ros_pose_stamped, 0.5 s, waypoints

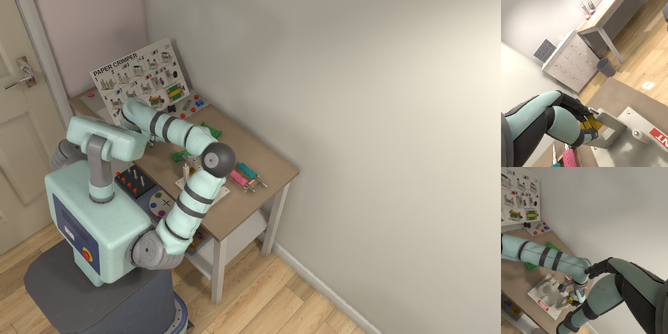R 337 63 373, 0 0 -100, 100 0 0, 81, tips 13 -10 103, 18 89 104, 3 90 105. L 469 -44 102, 2 0 -100, 3 100 0, 15, tips 13 -26 104, 20 -54 105, 6 -53 106. Base. Camera -184 -692 1363, 50 38 -78, 68 -72 9
right_pose: {position: {x: 0.3370, y: 0.0630, z: 0.3732}, orientation: {x: -0.707, y: -0.707, z: 0.002, w: 0.001}}
right_gripper: {position: 0.0806}
right_thumb: {thumb_x: 0.0126, thumb_y: -0.0103, thumb_z: 0.1033}
right_index: {index_x: 0.0178, index_y: 0.0890, index_z: 0.1043}
right_middle: {middle_x: 0.0034, middle_y: 0.0896, middle_z: 0.1053}
left_pose: {position: {x: 0.4693, y: -0.0441, z: 0.1015}, orientation: {x: 0.015, y: 1.000, z: -0.002, w: 0.011}}
left_gripper: {position: 0.0148}
left_thumb: {thumb_x: 0.0130, thumb_y: -0.0261, thumb_z: 0.1045}
left_index: {index_x: 0.0200, index_y: -0.0537, index_z: 0.1053}
left_middle: {middle_x: 0.0056, middle_y: -0.0534, middle_z: 0.1057}
base: {forward: 0.0000, left: 0.0000, turn_left: 0.000}

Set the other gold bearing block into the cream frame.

right_pose: {position: {x: 0.3369, y: 0.0632, z: 0.3731}, orientation: {x: -0.707, y: -0.707, z: 0.002, w: 0.001}}
left_pose: {position: {x: 0.4696, y: -0.0446, z: 0.0888}, orientation: {x: 0.015, y: 1.000, z: -0.002, w: 0.011}}
left_gripper: {position: 0.0005}
left_thumb: {thumb_x: 0.0143, thumb_y: -0.0404, thumb_z: 0.0997}
left_index: {index_x: 0.0192, index_y: -0.0474, index_z: 0.1034}
left_middle: {middle_x: 0.0055, middle_y: -0.0464, middle_z: 0.1025}
